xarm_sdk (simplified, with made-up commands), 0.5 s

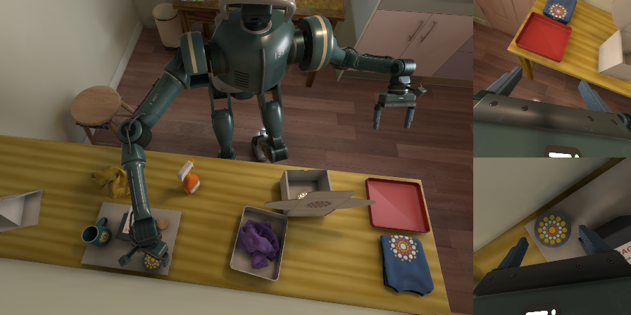R 617 -481 66, 27 -21 -94, -61 -80 0, 99. L 337 485 202, 70 -10 -71, -15 -99 0, 110. Base. Camera 721 -193 979, -42 8 -90, 19 98 0
right.set_servo_cartesian([617.1, -481.2, 66.2, 179.9, -19.8, -37.2])
right.set_gripper_position(765)
left.set_servo_cartesian([336.6, 485.4, 202.1, -179.9, -45.0, -8.6])
left.set_gripper_position(850)
base.move(0.0, 0.0, 0.0)

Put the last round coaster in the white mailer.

right.set_servo_cartesian([623.6, -487.2, 40.7, 179.9, -19.9, -37.2])
base.move(-0.1, 0.0, 0.0)
